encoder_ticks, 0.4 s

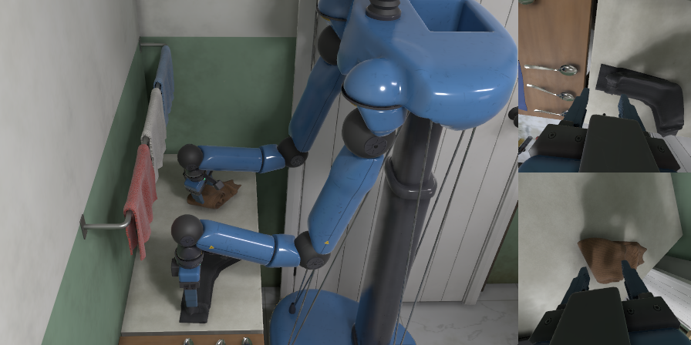R joints -13 12 91 -23 -115 33, 469 -206 847, -13 -39 -91, -43 -81 41, 60. L joints 5 10 105 0 -114 -5, 480 248 884, 0 0 -100, 0 -100 0, 55. Torso joints 698. Base. Camera 364 1187 2014, -4 -79 -62, -100 4 2
1901,2184,3084,1791,745,2420,60,2100,2156,3240,2048,747,1993,55,698,0,0,2048

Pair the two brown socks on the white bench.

1873,2217,3002,1743,746,2412,64,2100,2156,3240,2048,747,1993,55,698,0,0,2048
